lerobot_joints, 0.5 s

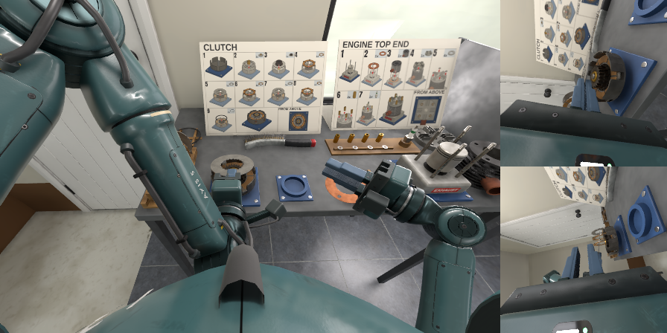R joints -10 5 24 134 87 -71 39, 390 -182 136, 64 77 1, 0 1 -100, 16. L joints 115 -10 -134 133 34 -105 65, 404 30 105, 97 -1 -25, -25 0 -97, 1. Torso joints 325. Base. Camera 110 -2 434, 70 -2 -72, -3 -100 0
{"right_j1.pos": -9.9, "right_j2.pos": 4.9, "right_j3.pos": 24.3, "right_j4.pos": 133.6, "right_j5.pos": 87.2, "right_j6.pos": -71.4, "right_j7.pos": 38.6, "right_grip.pos": 14, "left_j1.pos": 115.0, "left_j2.pos": -9.6, "left_j3.pos": -134.2, "left_j4.pos": 133.4, "left_j5.pos": 34.2, "left_j6.pos": -105.3, "left_j7.pos": 65.5, "left_grip.pos": 1, "t1.pos": 325.0, "forward.pos": 0.0, "left.pos": 0.0, "turn_left.pos": 0.0}

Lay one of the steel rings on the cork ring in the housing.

{"right_j1.pos": -9.9, "right_j2.pos": 4.9, "right_j3.pos": 24.3, "right_j4.pos": 133.6, "right_j5.pos": 87.2, "right_j6.pos": -71.4, "right_j7.pos": 38.6, "right_grip.pos": 14, "left_j1.pos": 110.9, "left_j2.pos": -11.8, "left_j3.pos": -137.7, "left_j4.pos": 130.4, "left_j5.pos": 31.6, "left_j6.pos": -106.4, "left_j7.pos": 67.2, "left_grip.pos": 0, "t1.pos": 325.0, "forward.pos": -0.1, "left.pos": -0.1, "turn_left.pos": 0.0}
